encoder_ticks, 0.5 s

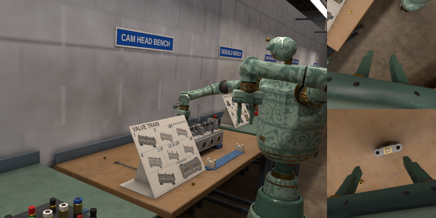R joints 74 68 -87 66 -115 86 14, 461 -559 80, -1 1 -100, -66 -75 0, 89. L joints 128 66 -112 106 -114 115 -105, 433 362 317, 0 0 -100, -97 26 0, 36. Torso joints 368. Base. Camera 944 1445 534, -16 -97 -16, -99 15 6
2894,2821,1063,2797,736,3027,2209,89,3501,2803,772,3255,752,3354,850,36,368,0,0,2048

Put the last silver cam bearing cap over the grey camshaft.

2854,2803,1069,2719,772,2978,2147,89,3501,2802,772,3255,752,3354,850,36,368,0,0,2048
